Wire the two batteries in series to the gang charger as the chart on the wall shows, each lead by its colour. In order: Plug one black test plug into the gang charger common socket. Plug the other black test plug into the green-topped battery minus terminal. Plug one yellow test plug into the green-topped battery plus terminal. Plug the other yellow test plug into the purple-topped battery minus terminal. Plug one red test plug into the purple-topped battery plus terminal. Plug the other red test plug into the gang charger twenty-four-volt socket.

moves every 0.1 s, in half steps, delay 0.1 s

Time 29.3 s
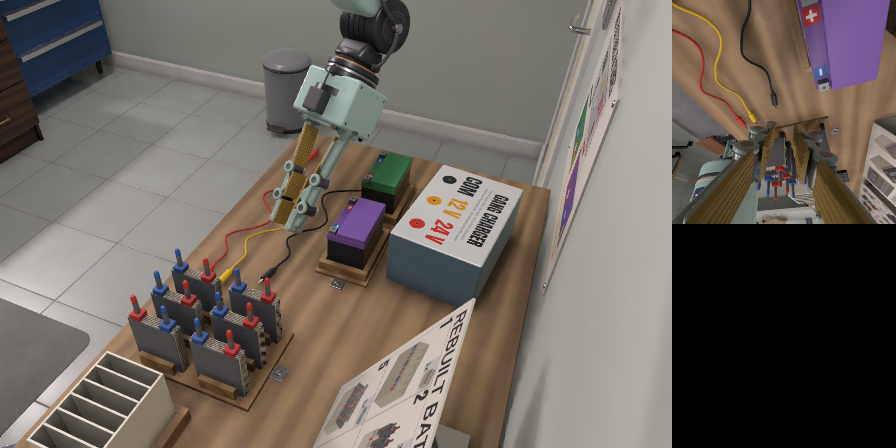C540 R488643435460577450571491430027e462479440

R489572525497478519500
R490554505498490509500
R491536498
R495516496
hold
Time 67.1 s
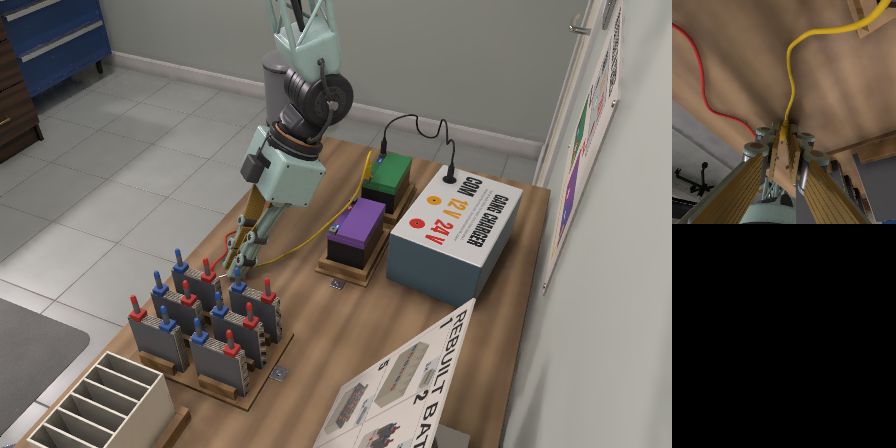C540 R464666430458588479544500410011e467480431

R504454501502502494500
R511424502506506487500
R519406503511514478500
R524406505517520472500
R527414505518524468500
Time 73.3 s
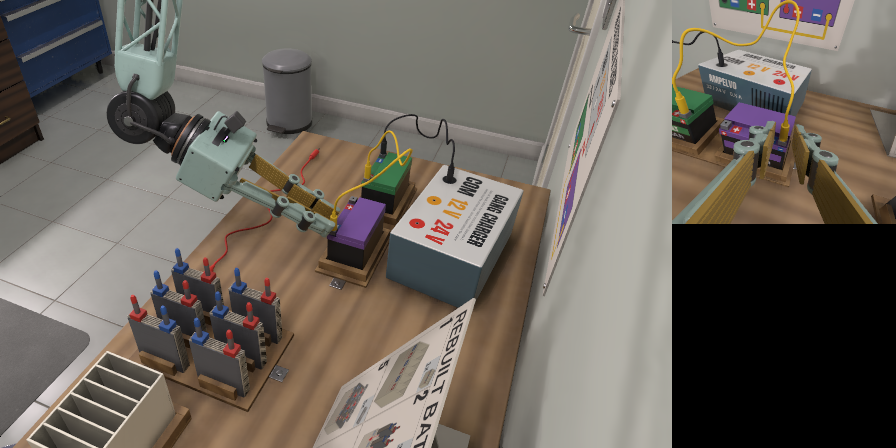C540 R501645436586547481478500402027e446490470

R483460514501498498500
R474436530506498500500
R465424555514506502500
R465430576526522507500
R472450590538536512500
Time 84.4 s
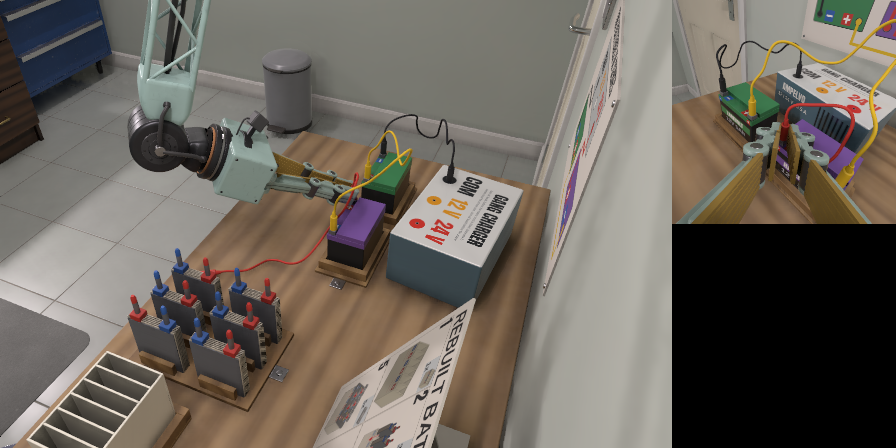C540 R510645456585547525528500404011e462491451

hold
hold
hold
R500500500500500500516
hold
hold
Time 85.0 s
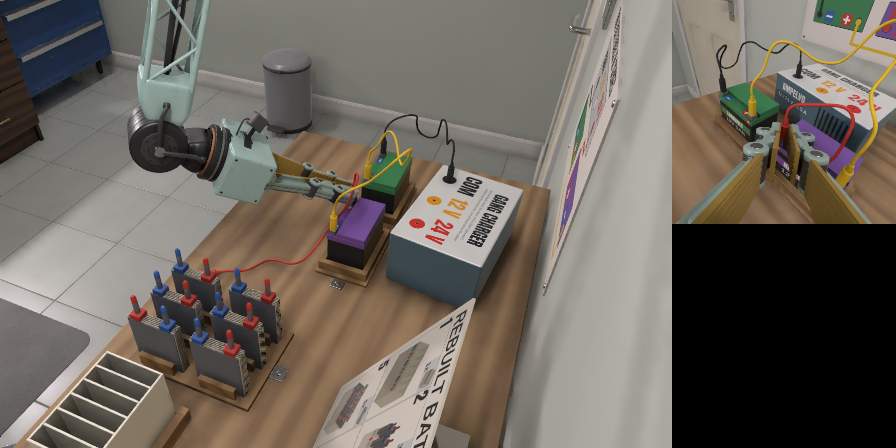C540 R510645456585547525528500404011e462491451

hold
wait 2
R498496499
R490486496
R475470492499500502500
R455450482498498506500
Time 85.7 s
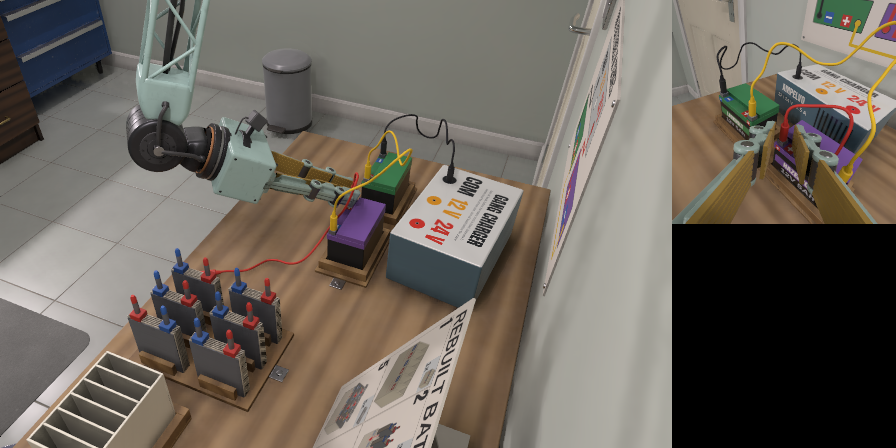C540 R510644455585547525528500404027e462490451

R443444474497500513500
R443454471493502523500
R444470473492502533500
R446480471491504540500
R450488472492504543500
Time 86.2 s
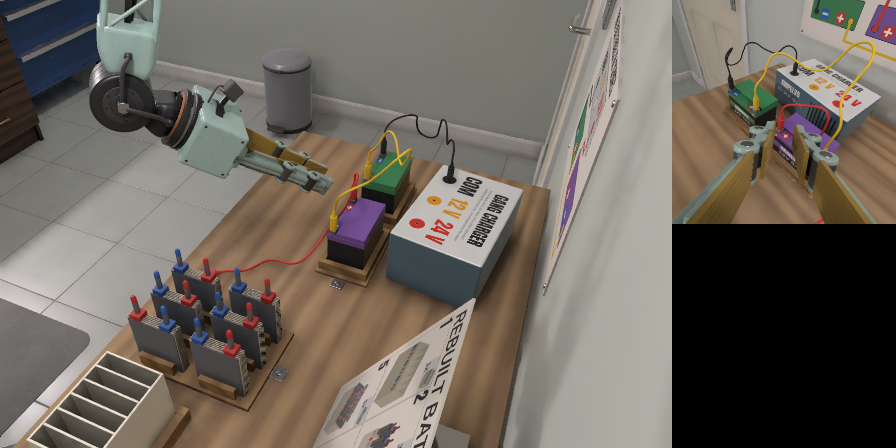C540 R497633450578559523528501404027e451468444

R454498476490504547500
R460504473491504550500
R461506474489504552500
R464508477489504552500
R467512479489504552500
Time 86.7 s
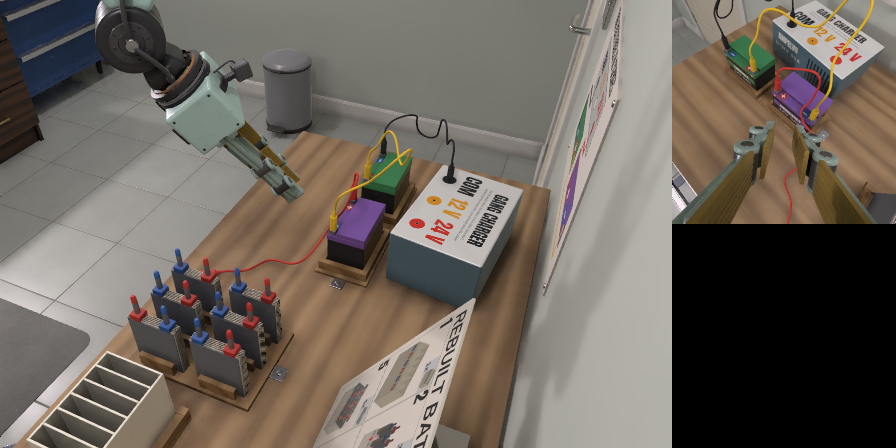C540 R485633443552584515523504403027e438444428

R467514479489502555500
R469518481489502555500
R472522481489502555500
R470524482488500556500
R470526482487498558500
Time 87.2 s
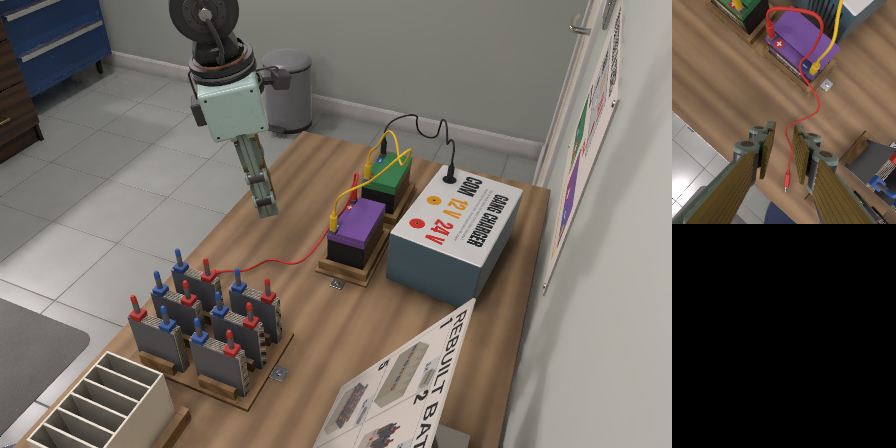C540 R476637438512599507518505402027e438440418

R469532481484498561500
R467538479484498561500
R469544481486498559500
R469548481487498555500
R469554484488498548500
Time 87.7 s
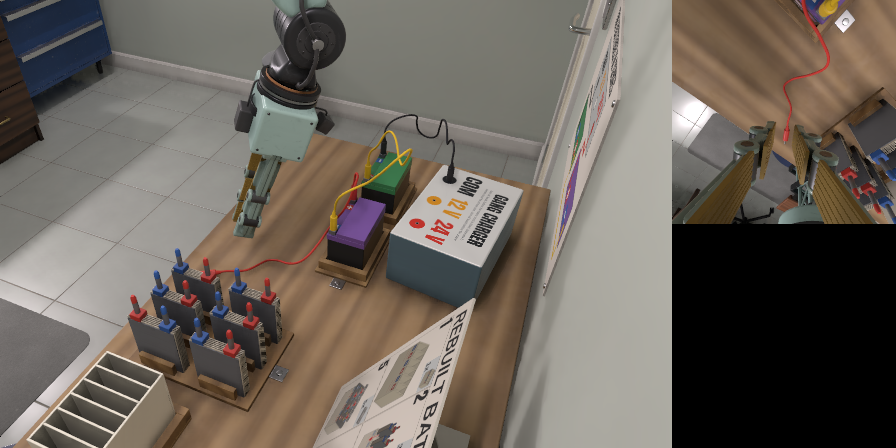C540 R468645433463593495518502402027e457458419

R472554486490498536500
R478544492494500522500
R487528497498500509500
R494514498
hold
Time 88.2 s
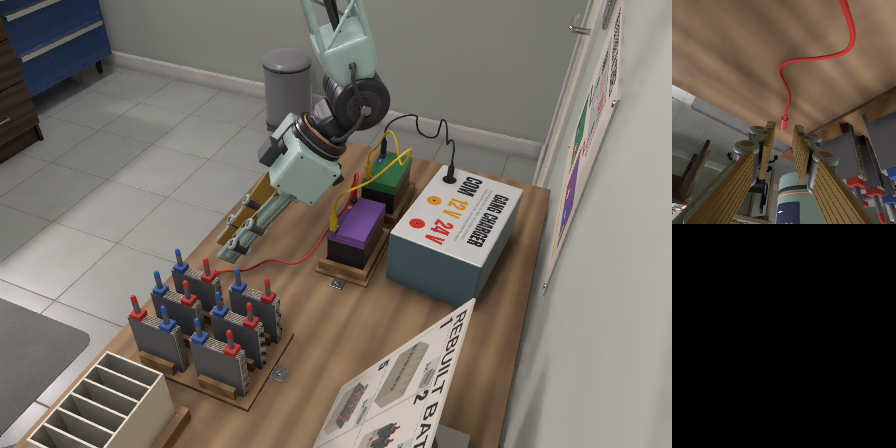C540 R462656430439579488519500402027e471481423

R500500500
hold
hold
R494508498
R487518497
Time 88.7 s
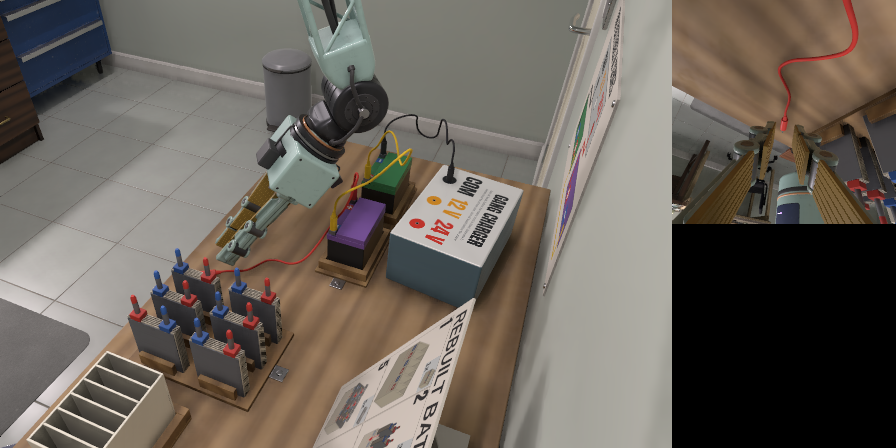C540 R462656430440579488519500402027e471481423

R477530496
R473536495
R473534495
R478528494
R484518497
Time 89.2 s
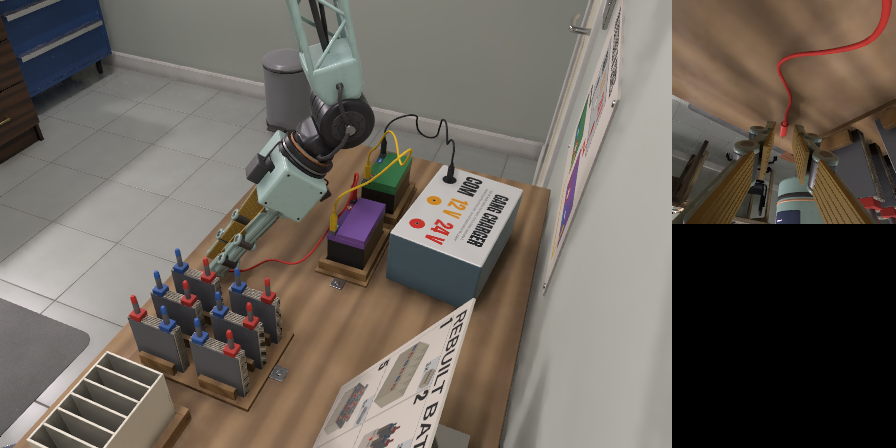C540 R457664429439579488519500402027e473485425

R491510498
R497504500
hold
hold
R500500500500500500490
R500500500500500500490
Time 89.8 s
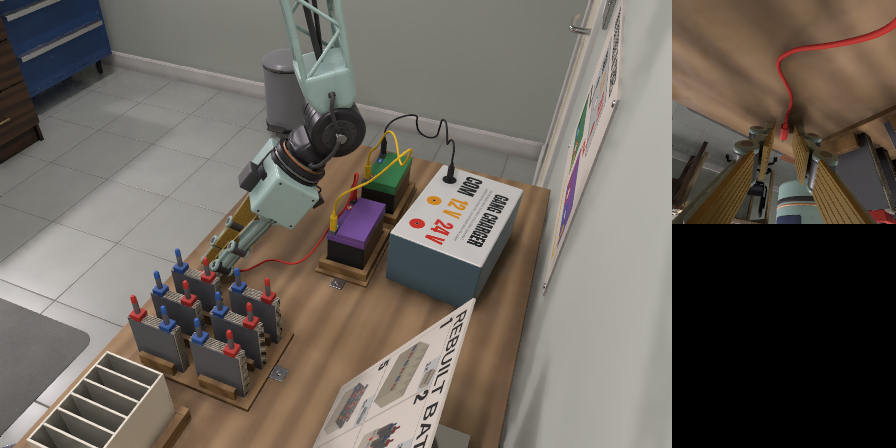C540 R454666429440579488519500402027e474487426

R500500500500500500490
hold
R501500498500500500482
hold
R500500500
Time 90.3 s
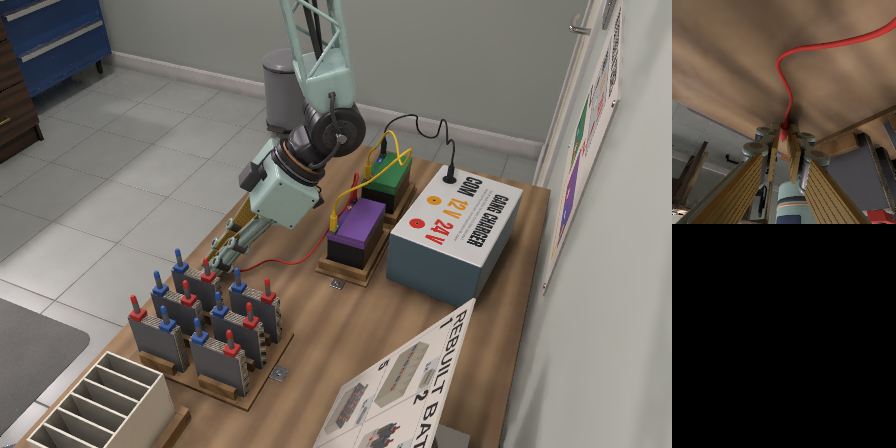C540 R454666429440579488519500402011e474487426

hold
R500498500
R503488500
R503472500501500498500
R511444499502500491500
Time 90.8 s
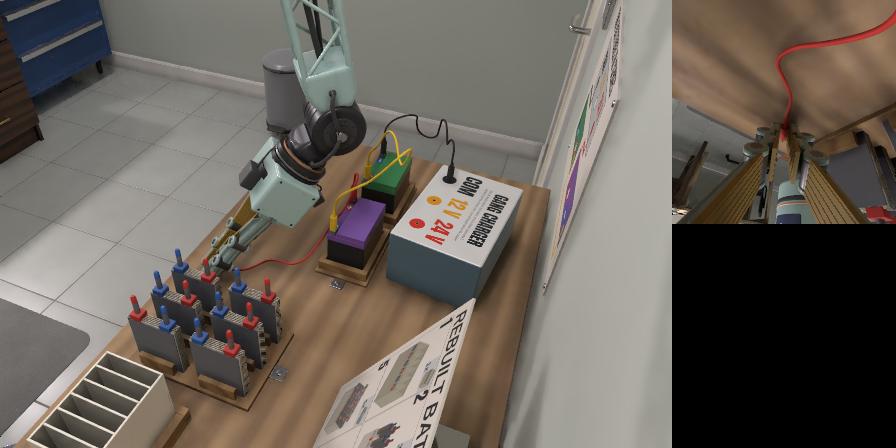C540 R455665429440579488519500402011e474486425

R523420498505498486500
R535408496507494477500
R545410497507490471500
R554414496506488466500
R561416495509484460500
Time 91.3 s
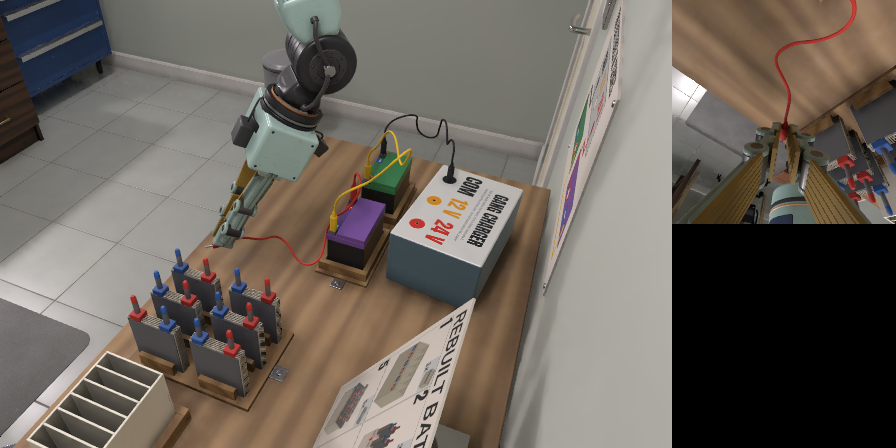C540 R463644428456590491523502403011e460462419

R568422493510480455500
R573424492512478450500
R579428492512478447500
R583432490513478445500
R583438490516478448500
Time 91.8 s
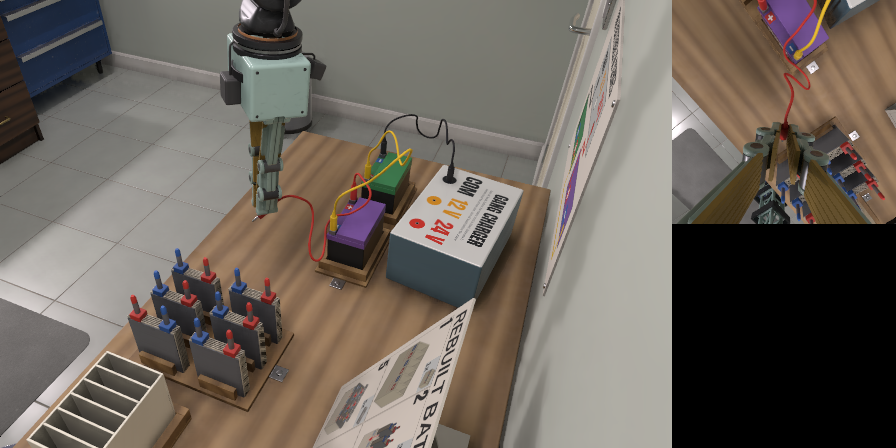C540 R481625425497600497540498408011e438436410

R577448491518480452500
R574454488518482455500
R580460488522482453500
R590462486528480453500
R595468485535480454500
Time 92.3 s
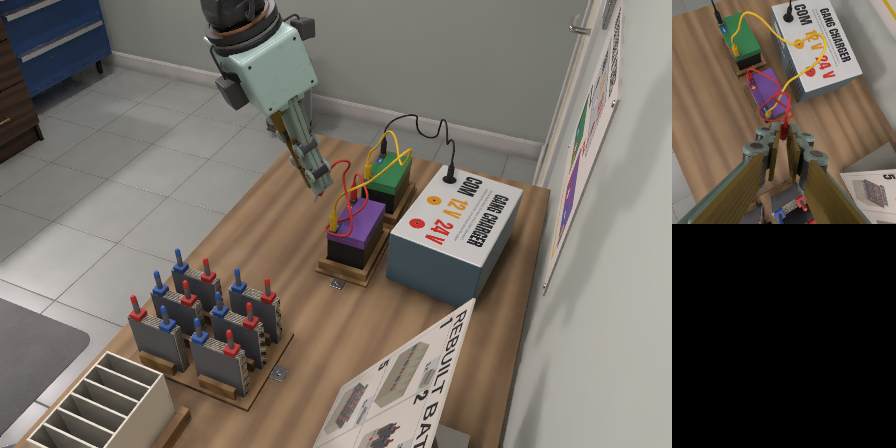C540 R501612422537592515554493416011e428426398

R590480488538482456500
R587500491539486462500
R586518493536486468500
R581540502532488475500
R575570515522490484500
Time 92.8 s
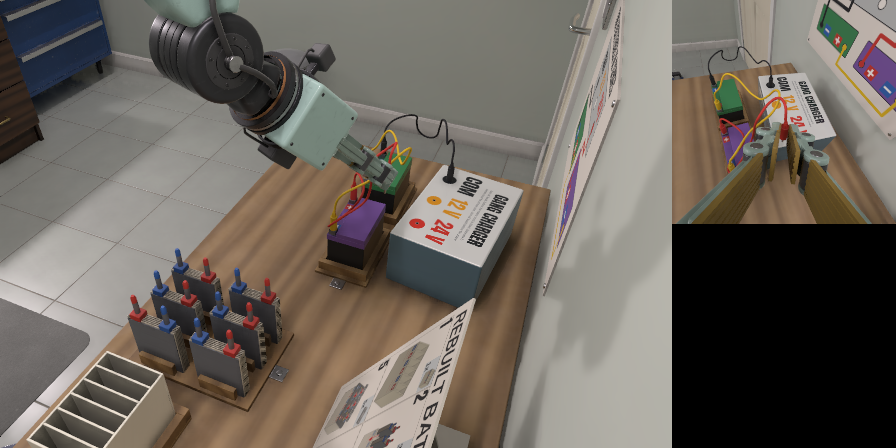C540 R524611419558568544563497423011e445436381

R563590531512492492500
R547588541505494497500
R530568539501496498500
R516542530
R510528519499500502500
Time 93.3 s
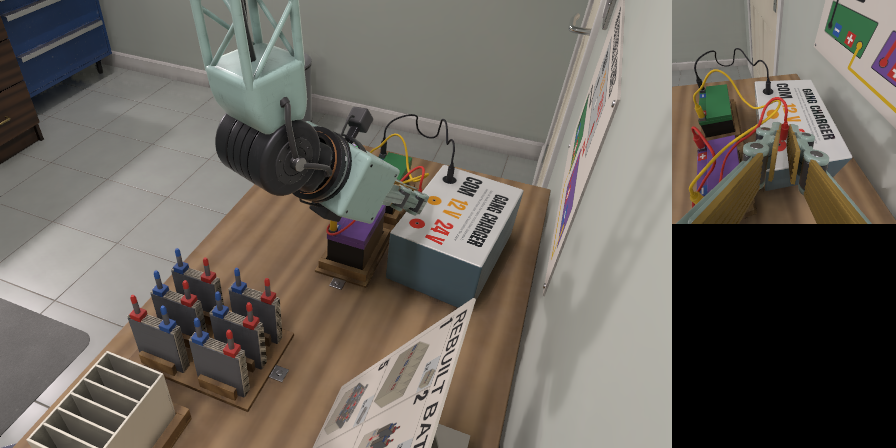C540 R537628427558561554568500427011e467459379

R503514508
hold
hold
hold
R500508500
